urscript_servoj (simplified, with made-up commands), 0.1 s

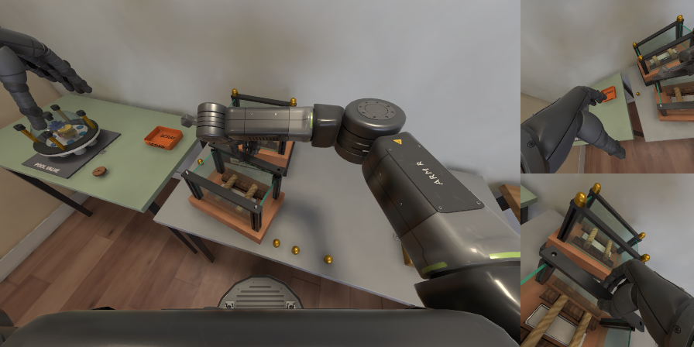R joints 88 -1 -94 83 53 -102 104, 492 57 219, -1 -8 -100, 91 -41 3, 21, tips 15 27 125, 21 63 126, 5 63 125, -12 58 121, -27 58 110. L joints 88 73 -39 116 86 -106 37, 372 359 472, 0 0 -100, -100 0 0, 96, tips 15 12 123, 21 -106 124, 4 -106 125, -13 -107 122, -28 -104 102. Torso joints 364. Base. Head 0 51. Camera 70 3 650, 62 0 -79, 0 -100 0
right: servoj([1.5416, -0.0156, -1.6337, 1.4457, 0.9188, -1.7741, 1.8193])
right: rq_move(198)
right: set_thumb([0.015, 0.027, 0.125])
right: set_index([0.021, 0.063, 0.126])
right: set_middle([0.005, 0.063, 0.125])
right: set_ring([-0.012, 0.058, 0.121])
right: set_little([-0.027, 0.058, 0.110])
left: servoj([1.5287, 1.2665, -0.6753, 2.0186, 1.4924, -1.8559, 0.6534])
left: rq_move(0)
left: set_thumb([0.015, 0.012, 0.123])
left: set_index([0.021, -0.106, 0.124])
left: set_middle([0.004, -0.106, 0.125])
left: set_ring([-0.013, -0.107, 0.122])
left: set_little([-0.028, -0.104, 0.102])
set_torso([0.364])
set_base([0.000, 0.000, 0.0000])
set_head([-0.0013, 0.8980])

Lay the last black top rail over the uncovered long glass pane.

right: servoj([1.5322, -0.0166, -1.6386, 1.4430, 0.9112, -1.7687, 1.8219])
right: rq_move(239)
right: set_thumb([0.016, 0.044, 0.121])
right: set_index([0.020, 0.050, 0.121])
right: set_middle([0.004, 0.059, 0.124])
set_base([0.000, 0.000, 0.0002])
set_head([0.0004, 0.8975])
